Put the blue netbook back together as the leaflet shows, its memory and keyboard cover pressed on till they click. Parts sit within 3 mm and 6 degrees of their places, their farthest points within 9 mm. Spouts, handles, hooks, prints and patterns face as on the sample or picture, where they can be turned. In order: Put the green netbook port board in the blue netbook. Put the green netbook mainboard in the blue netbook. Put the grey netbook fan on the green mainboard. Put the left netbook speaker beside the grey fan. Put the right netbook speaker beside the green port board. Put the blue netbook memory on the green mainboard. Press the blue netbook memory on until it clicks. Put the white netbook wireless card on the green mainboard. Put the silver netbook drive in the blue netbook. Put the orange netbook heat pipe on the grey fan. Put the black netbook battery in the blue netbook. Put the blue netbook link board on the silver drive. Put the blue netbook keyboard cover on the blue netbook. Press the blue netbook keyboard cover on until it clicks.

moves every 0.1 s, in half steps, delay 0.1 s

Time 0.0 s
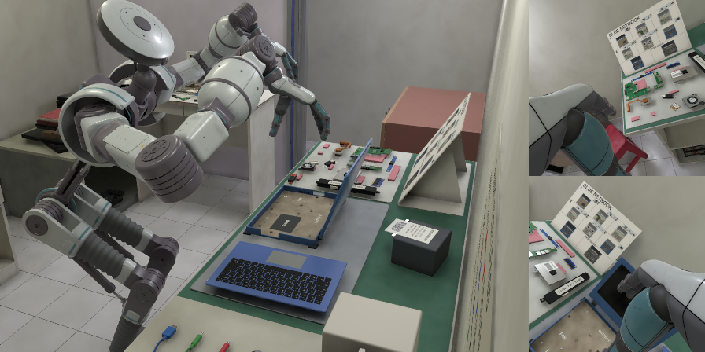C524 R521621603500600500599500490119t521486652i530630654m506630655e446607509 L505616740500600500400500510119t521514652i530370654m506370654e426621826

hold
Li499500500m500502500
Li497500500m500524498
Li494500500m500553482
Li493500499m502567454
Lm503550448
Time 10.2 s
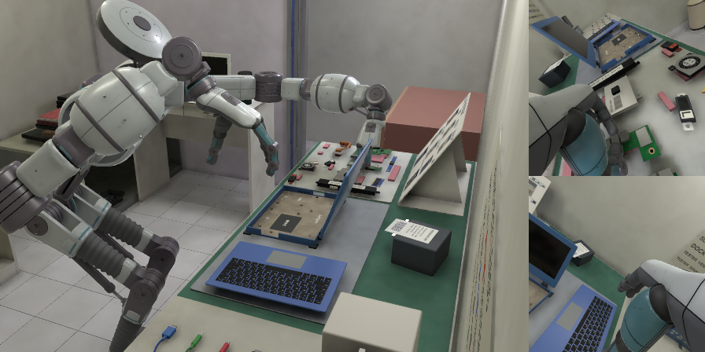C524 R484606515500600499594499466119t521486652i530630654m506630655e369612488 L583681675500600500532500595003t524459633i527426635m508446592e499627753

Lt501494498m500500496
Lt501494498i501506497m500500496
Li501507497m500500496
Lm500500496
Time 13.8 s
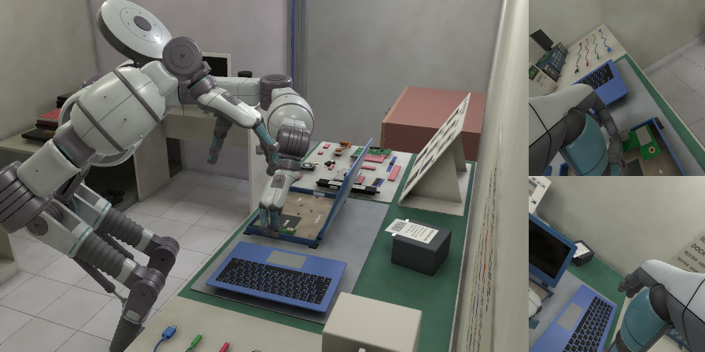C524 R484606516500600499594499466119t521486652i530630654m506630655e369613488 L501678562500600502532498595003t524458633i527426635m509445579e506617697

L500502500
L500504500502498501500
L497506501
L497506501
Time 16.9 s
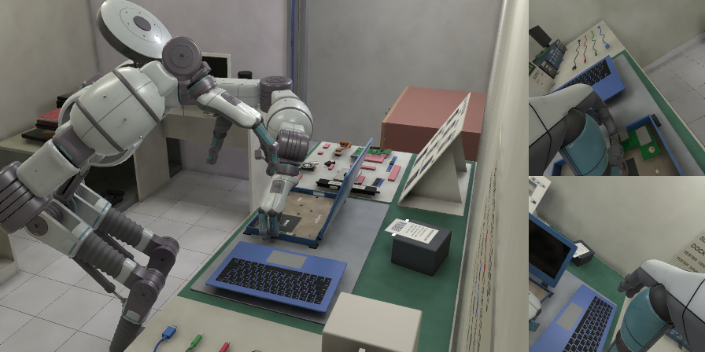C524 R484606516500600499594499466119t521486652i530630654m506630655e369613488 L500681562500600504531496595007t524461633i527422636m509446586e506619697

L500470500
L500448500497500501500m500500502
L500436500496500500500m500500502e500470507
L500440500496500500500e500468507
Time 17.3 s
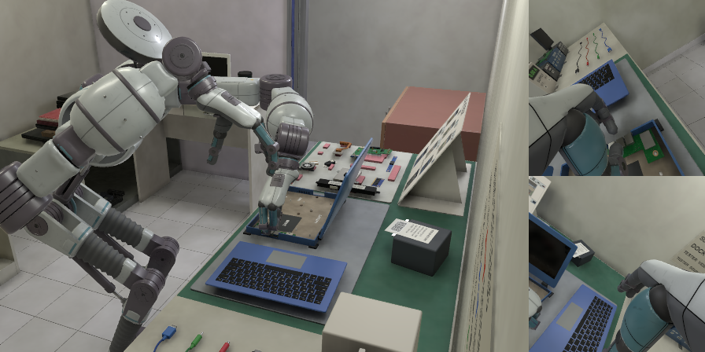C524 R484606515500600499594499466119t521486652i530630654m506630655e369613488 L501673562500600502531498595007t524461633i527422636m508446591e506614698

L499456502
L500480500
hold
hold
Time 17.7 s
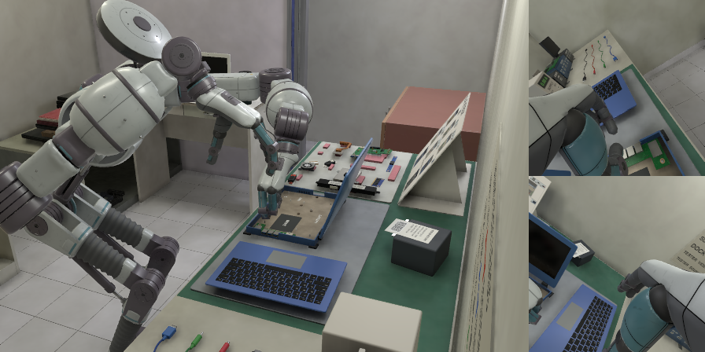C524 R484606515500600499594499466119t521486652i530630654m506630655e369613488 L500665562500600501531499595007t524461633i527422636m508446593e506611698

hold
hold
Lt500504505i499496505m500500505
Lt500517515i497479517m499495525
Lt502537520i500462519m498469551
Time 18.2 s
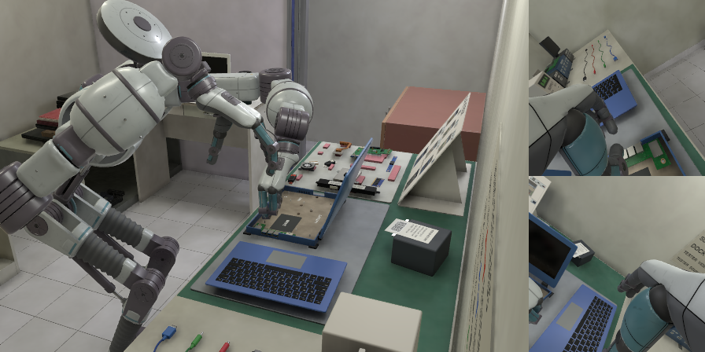C524 R484606515500600499594499466119t521486652i530630654m506630655e369613488 L501665562500600501531499595015t524466639i525416643m508446600e506611698

Lt497544513i507456511m500442553
Lt499531505m500431536
Lt497518498i507490499m503451512
Li503496499m502476501
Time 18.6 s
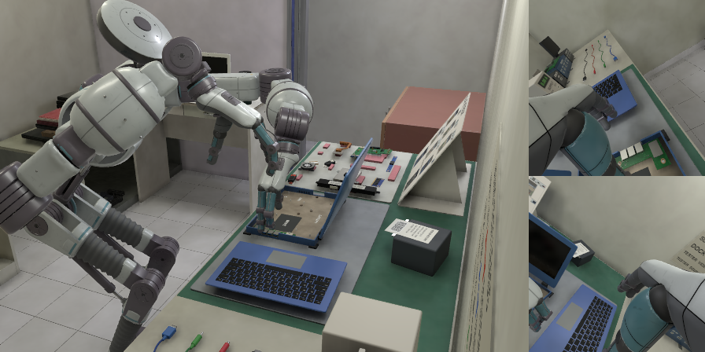C524 R484606515500600499594499466119t521486652i530630654m506630655e369613488 L501665562500600501531499595113t523509653i532373654m508378655e506611698

Lt499505499m501492499
Lm500497500
hold
L503500507500498500500t500491501i500506501m500505500
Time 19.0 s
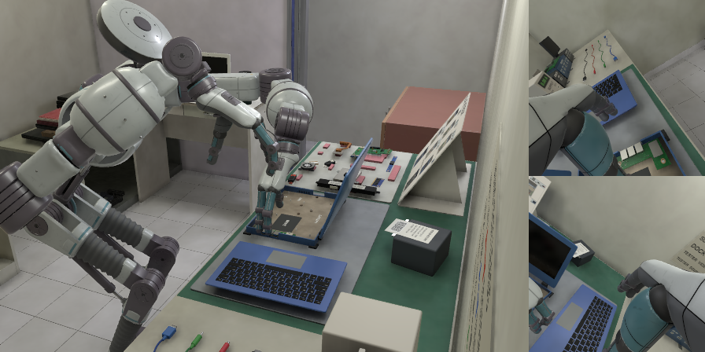C524 R484606515500600499594499466119t521486652i530630654m506630655e369613488 L501665562500600501531499595119t522514652i533370654m509370655e506611698

L508500514500496500500t500487501i500510501m500509500
L520498533500488500500t499485501i500512501m500511500
L534498556498478499500t499488500i500511500m500511500e504484563
L549498578497468501500t500489500i500510500m500511500e502476590
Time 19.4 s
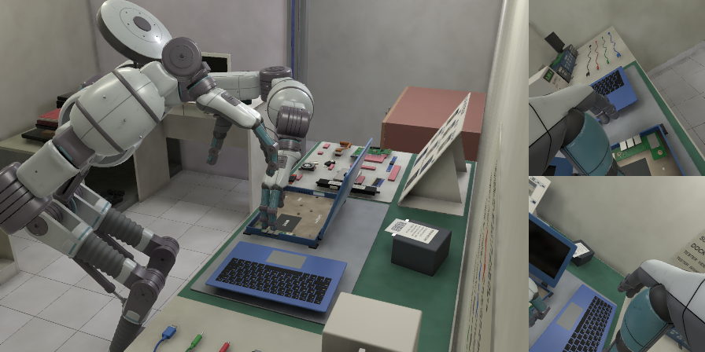C524 R484606515500600499594499466119t521486652i530630654m506630655e369613488 L505665569501600501522499597095t521498653i533384655m509381654e506610707

L559500596497460501500t500489500i500510500m500511500e497470606
L564500604498452499500t500493500i501511500m500511500e491468611
L565498605500448500500t500495500i501510500m500511500e486466606
L565498605499444502500t500497500i500504500m500505500e479464604
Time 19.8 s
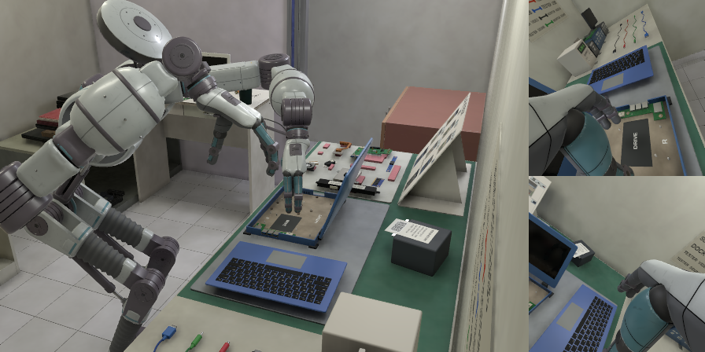C524 R484606516500600499594499466119t521486652i530630654m506630655e369613488 L519665591501600500488501599072t521488653i534397655m509395654e505603730

L565498605498442499500t500497500i500503500m500505500e476464595
L563500605498438499500t500501500i500501500m500501500e474470587
L564500604499436502500t500497500i500503500m500502500e473478580
L565500605499434502500t500499500i500501500e474486571
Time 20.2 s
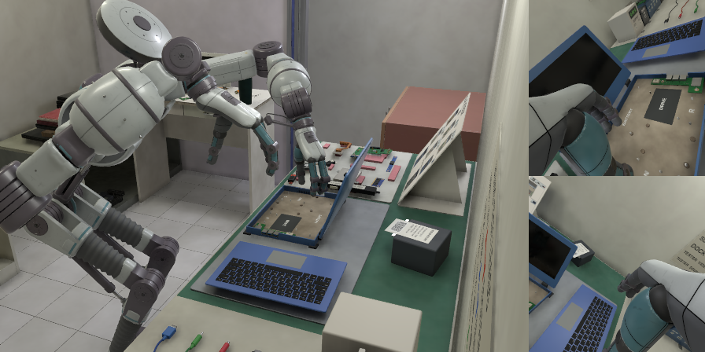C524 R484606516500600499594499466119t521486652i530630654m506630655e369612488 L533664614501600498444502583067t521487653i534400655m509399655e499597750

L565500605500432500500e477486558
L565498605500430500500t500494500i500503500m500504500e477490554
L565498605500430500500t500499500i500501500m500501500e481496543
L567500606500430500500i500499500e483496536
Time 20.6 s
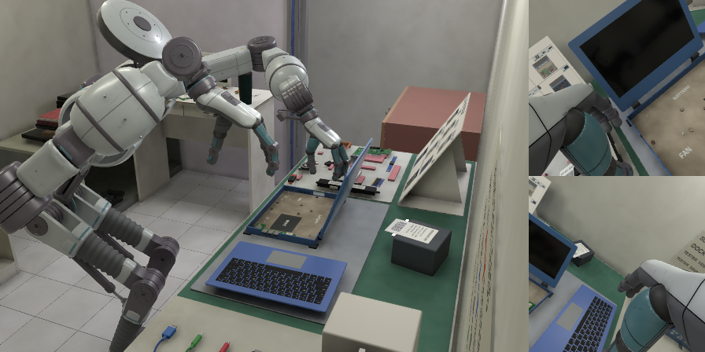C524 R484606515500600499594499466119t521486652i530630654m506630655e369613488 L547664637501600496410503544060t521482653i534402655m509401655e494596763

L568500604499430502500i500498500e486496527
L567502603499430502500t500501500e491494515
L565500605499430502500e492496514
L565498605499430502500e496498507
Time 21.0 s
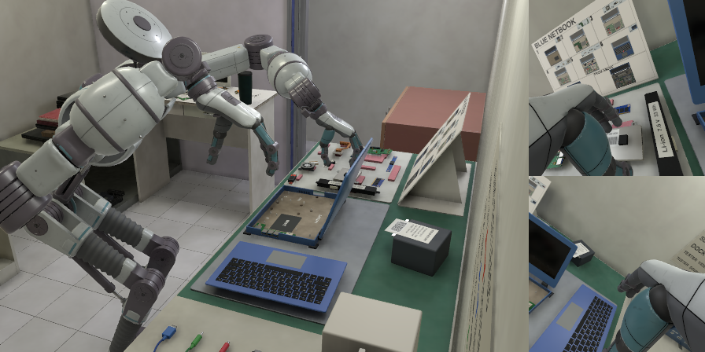C524 R484606515500600499594499466119t521486652i530630654m506630655e369613488 L562664659502600494400502493063t521484653i534400655m509400655e491595768

L565500605501432503500e500500500
L568498604501436503500e501500498
L565502605500438504500e502502497
L565502605500440504500e506508494
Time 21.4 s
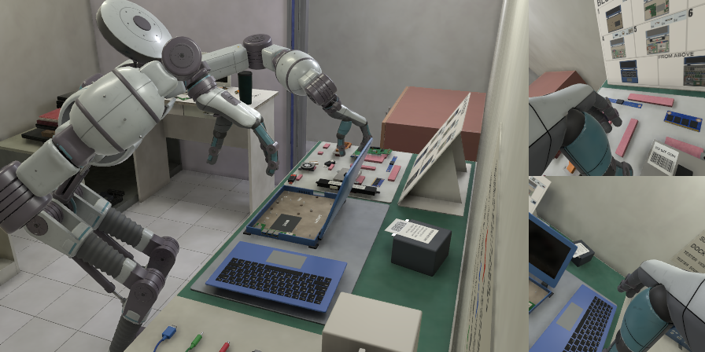C524 R484606515500600499594499466119t521486652i530630654m506630655e369613488 L576664682503600493415499447063t521484653i534400655m509400655e490596770

L567500603501442503500e508508491
L567504603499446502500e510504487
L567508603498450503500
L562510595501456503500
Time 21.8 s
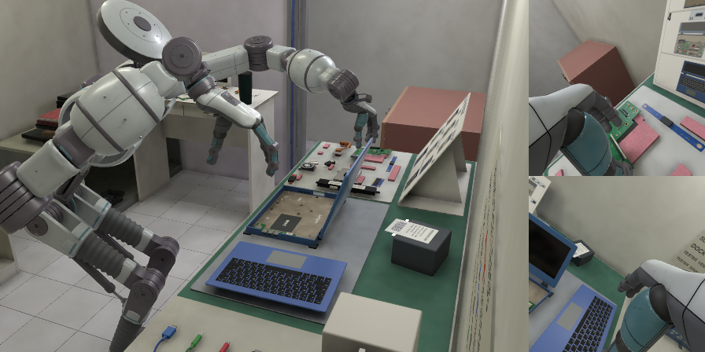C524 R484606515500600499594499466119t521486652i530630654m506630655e369613488 L591664705503600492444496418063t521484653i534400655m509400655e491598768

L552518580501464503500
L537524555501476503500e510514483
L520526526502488501500e508510486
L507520504e505508491
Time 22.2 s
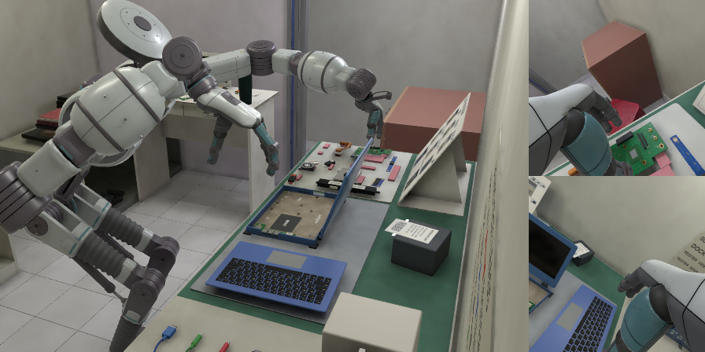C524 R484606516500600499594499466119t521486652i530630654m506630655e369613488 L599669718503600493461494408063t521484653i534400655m509400655e493601765

Le502504497
hold
L498500499500500500500
hold
L501502498
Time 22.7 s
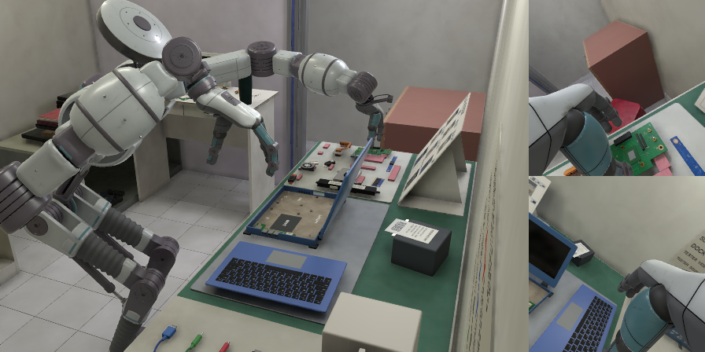C524 R484606516500600499594499466119t521486652i530630654m506630655e369613488 L599670718503600493461495408063t521484653i534400655m509400655e494602765

L501506498
L502510497
L500512496498500499500
L500512496
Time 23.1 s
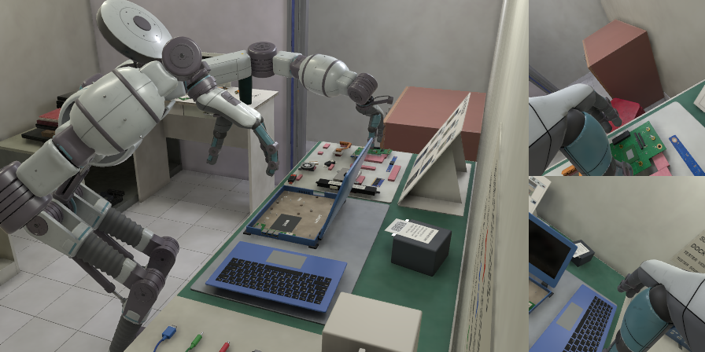C524 R484606515500600499594499466119t521486652i530630654m506630655e369613488 L599672717503600493461495408063t521484653i534400655m509400655e494603765

L501512498
L501510498
L499510497499498502500
L499508497
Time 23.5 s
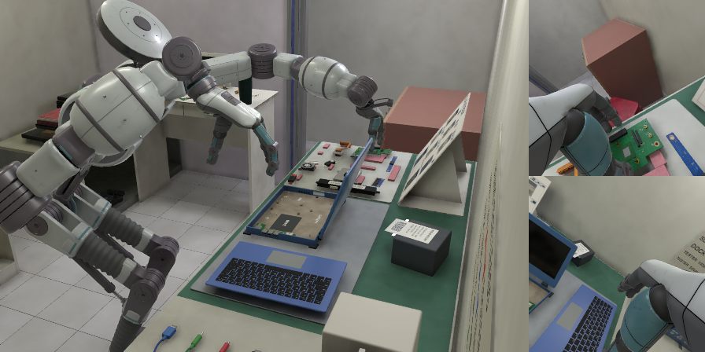C524 R484606515500600499594499466119t521486652i530630654m506630655e369613488 L599674717503600492461494408063t521484653i534400655m509400655e494604764

L500508500500500500500
L500506500
L500506500
L500504500
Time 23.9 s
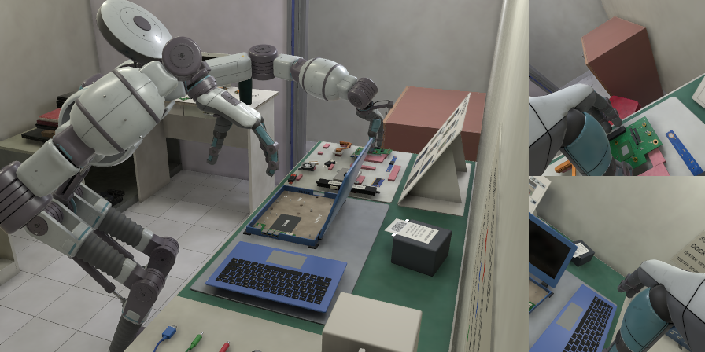C524 R484606516500600499594499466119t521486652i530630654m506630655e369613488 L599676717503600492461494408063t521484653i534400655m509400655e494605764

L500504500
Lt500498500i500502500m500502500
L500502500t500495500i500505500m500505500
hold
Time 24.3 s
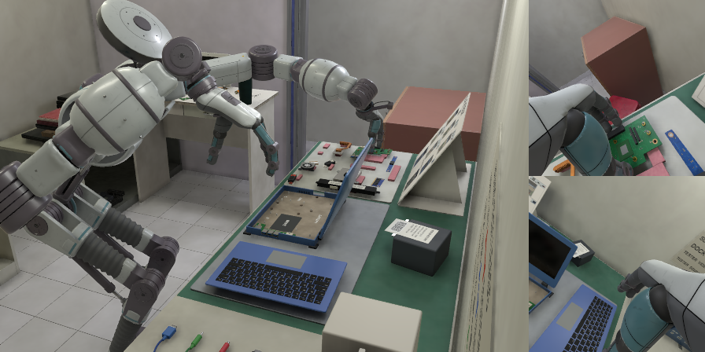C524 R484606515500600499594499466119t521486652i530630654m506630655e369613488 L599676717503600492461494408061t521483653i534402655m509402655e495605764

Lt500495500i500506500m501500500
Lt500500499i500501500m500501500
Lt500495499i500503499m500503499
Lt501491499i499505499m500505499
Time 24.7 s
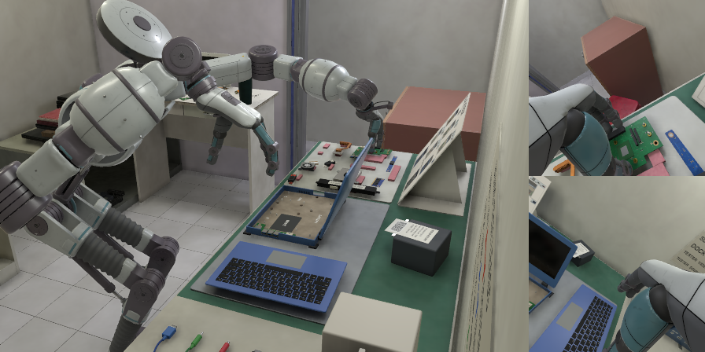C524 R484606515500600499594499466119t521486652i530630654m506630655e369613488 L599676717503600492461494408057t521481653i534404655m509403655e495605764

Lt501487499i499506499m500506499
hold
Lt501487499i499506499m500506499
hold
hold
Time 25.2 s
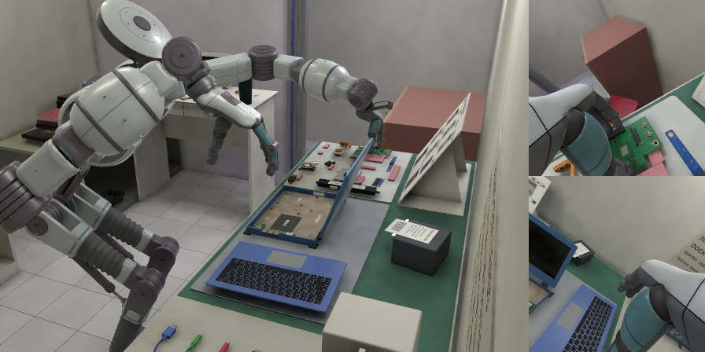C524 R484606515500600499594499466119t521486652i530630654m506630655e369613488 L599676717503600492461494408056t521481653i533405654m509404654e495605764

L500488500
L499474497500502500500
L493460489501508498500e495472504
L482454475501516498500
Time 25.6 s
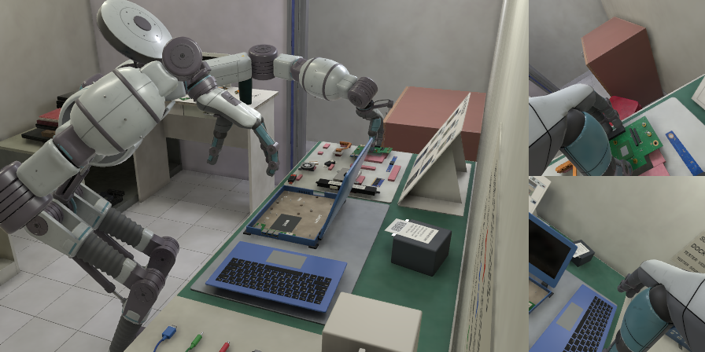C524 R484606516500600499594500466119t521486652i530630654m506630655e369613488 L599673716503600492460494408056t521481653i533405654m509405654e494602765

L462460447501532498500
L444472422504548498500
L436484405504560498500e483480529
L432488399504568498500e484484527
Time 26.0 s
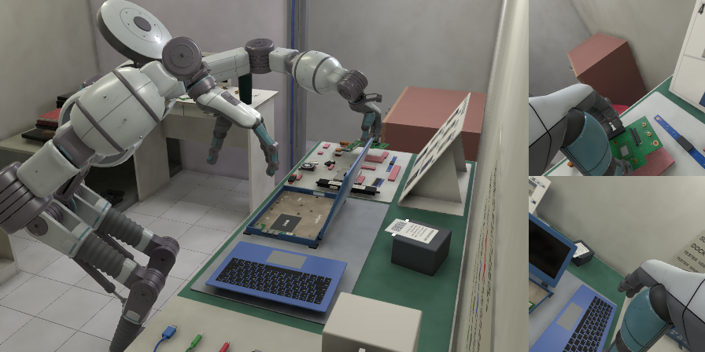C524 R484606516500600499594499466119t521486652i530630654m506630655e369613488 L590666703503600494436497423056t521481653i533405654m509405654e490598770

L429494397503576499500e484494527
L427498396503580499500e484498527
L428500398501582498500e485502526
L430500399501586498500e488504521
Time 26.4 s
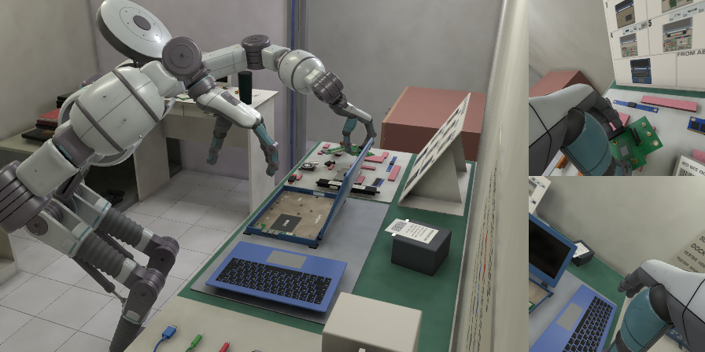C524 R484606516500600499594499466119t521486652i530630654m506630655e369612488 L574665681502600496405501470056t521481653i533405654m509405654e487596775

L432500403503586499500e493504512
L434498404502586501500e496506502
L435498403502586501500e505506496
L435500403500586500500e511506486
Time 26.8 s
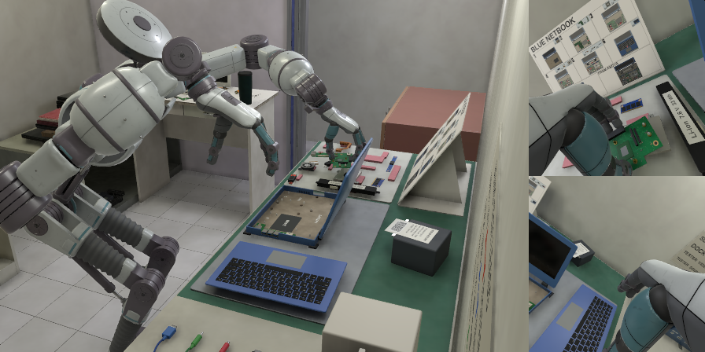C524 R484606515500600499594499466119t521486652i530630654m506630655e369612488 L559664660501600499406501533056t521481653i533405654m509405654e487597775

L433500402499586502500e517510475
L433500402501586503500e525518462
L432500399501586503500e533522445
Re503500499 L432500396500584504500
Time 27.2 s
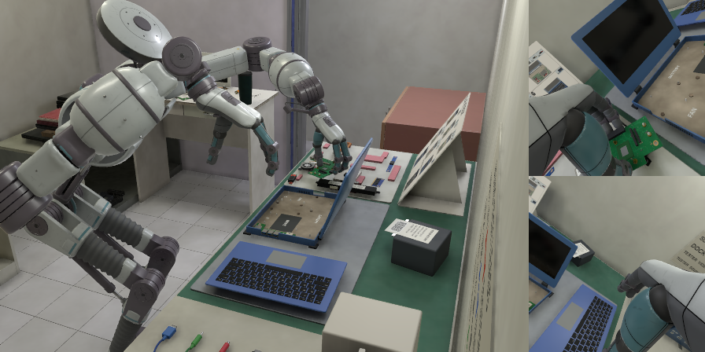C524 R484606516500600499594499466119t521486652i530630654m506630655e369612488 L544665639500600501445500584056t521481653i533405654m509405654e493599767

L430500395500580504500
L430504395500578504500e543548409
L431502393500572504500e540542394
L431510398500566504500e536538386
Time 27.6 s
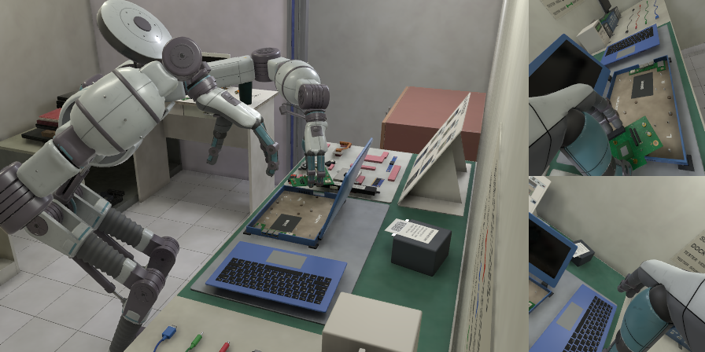C524 R484606516500600499594500466119t521486652i530630654m506630655e370613488 L529665617499600502502498600056t521481653i533405654m509405654e501608747

L440514413500552504500
L454520433501538503500
L473524463499520502500
L489526487499506502500
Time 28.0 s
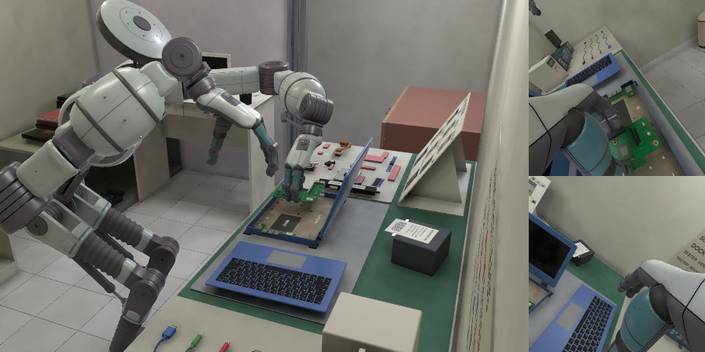C524 R484606515500600499594500466119t521486652i530630654m506630655e369613488 L517668600498600503537498593056t521481653i533405654m509405654e505615730

hold
L499504502500500500500
hold
hold
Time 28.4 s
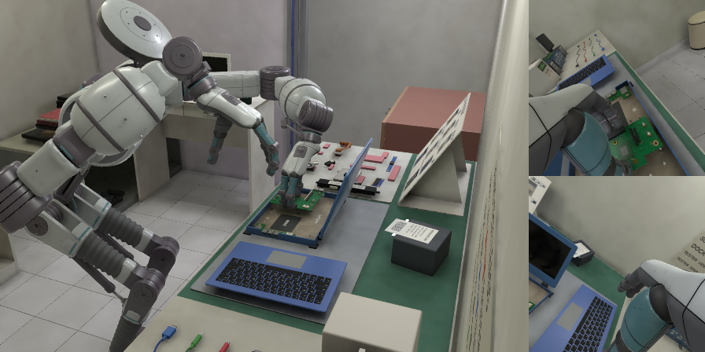C524 R484606516500600499594499466119t521486652i530630654m506630655e369613488 L516671599497600502538499593056t521481653i533405654m509405654e505617730

hold
L500504500499500497500
L499508502500500496500
L498510503500500496500
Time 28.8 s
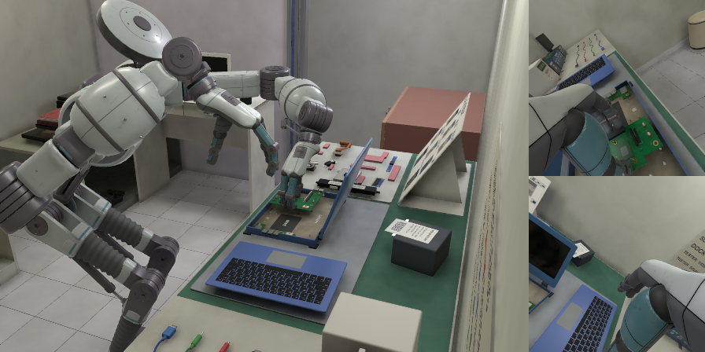C524 R484606515500600499594499466119t521486652i530630654m506630655e369613488 L516672599498600502538499593056t521481653i533405654m509405654e505617730

L498510503500498496500e500492504
L499510502e500494504
L500506500499500497500e500500500
L500506500e500502500
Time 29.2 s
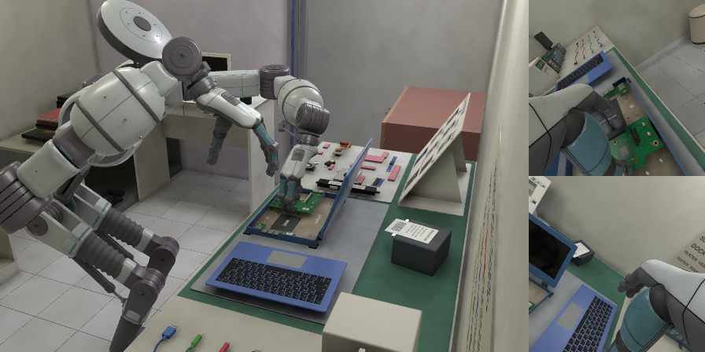C524 R484606515500600499594499466119t521486652i530630654m506630655e369613488 L516674600501600503537497593056t521481653i533405654m509405654e505616731

L500508500500500500500
L500510500
L500506500
L500506500
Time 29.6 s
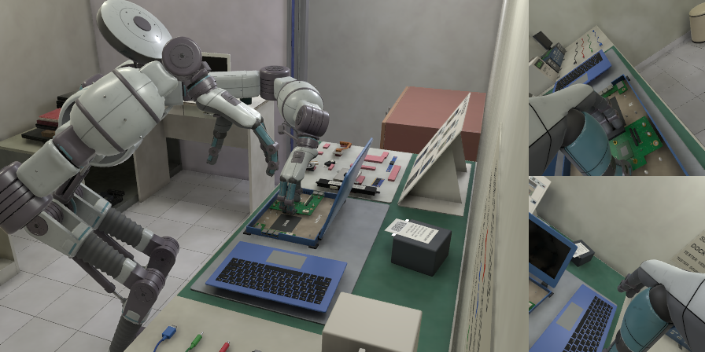C524 R484606515500600499594499466119t521486652i530630654m506630655e369613488 L516676600501600502537497593056t521481653i533405654m509405654e505617731

hold
L500498500
hold
L500500500t501486498i500505500m499505499
hold
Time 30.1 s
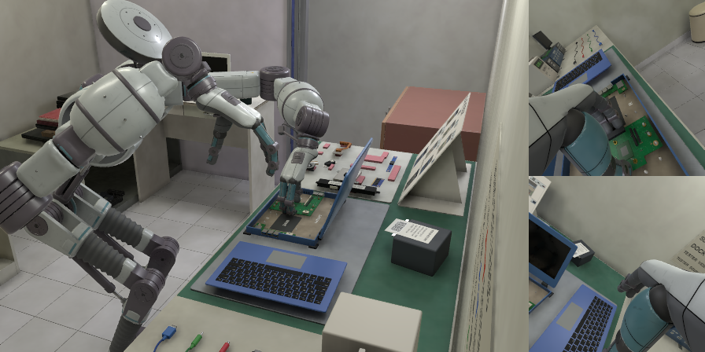C524 R484606515500600499594499466119t521486652i530630654m506630655e369613488 L516676600501600502537497593056t521481653i534405655m509405654e505617731

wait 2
Lt501490499i500504500m500504500
Lt500497500i500501500m500501500
Lt500501500i500499500m500499500
hold
Lt500501500i500499500m500499500
Lt500502500i500499500m500499500
Lt500503500i500498500m500498500
Lt500503500
Lt500503500
hold
L500496500
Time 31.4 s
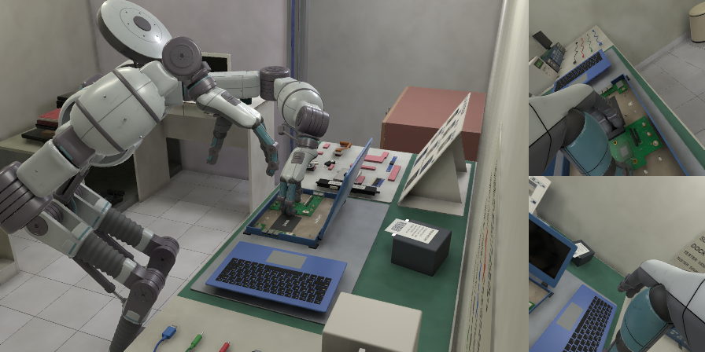C524 R484606515500600499594499466119t521486652i530630654m506630655e369613488 L516676600501600502537497593063t521485653i534402655m509401655e505617731

L500478500t500499500
L498456499497500501500
L498446499t500498500
L499450502497500501500e499474502
